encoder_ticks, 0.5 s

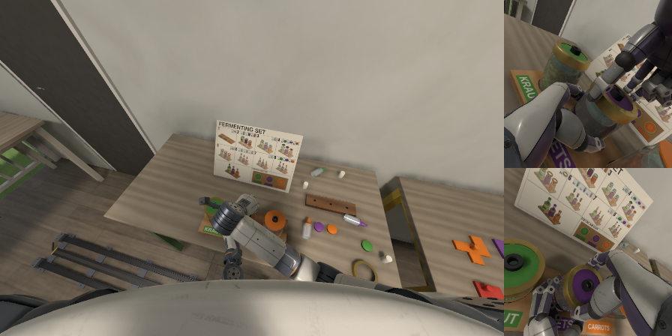R joints 11 -1 -58 104 -28 -105 76, 399 31 132, -1 1 -100, 89 -46 -1, 81, tips 15 -1 125, 24 95 126, 6 96 125, -11 43 56, -22 42 51. L joints -23 6 -35 91 79 38 1, 392 35 63, 75 -57 -34, -61 -80 0, 78, tips 15 -1 125, 24 -95 126, 6 -94 125, -10 -43 56, -22 -42 51. Torso joints 915. Base. Head 0 52. Camera 125 -1 770, 62 0 -79, 0 -100 0
2177,2034,1391,3227,1725,853,2912,81,15,-1,125,24,95,126,6,96,125,-11,43,56,-22,42,51,1781,2114,1649,3088,2952,2476,2065,78,15,-1,125,24,-95,126,6,-94,125,-10,-43,56,-22,-42,51,915,0,0,2048,2047,2639

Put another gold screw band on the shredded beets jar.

2181,2039,1391,3231,1735,849,2912,95,15,-10,123,24,103,125,6,106,125,-11,42,57,-21,41,52,1780,2114,1650,3090,2954,2475,2063,63,16,-30,124,23,-80,127,6,-80,124,-11,-43,56,-21,-41,51,915,0,0,2048,2047,2639
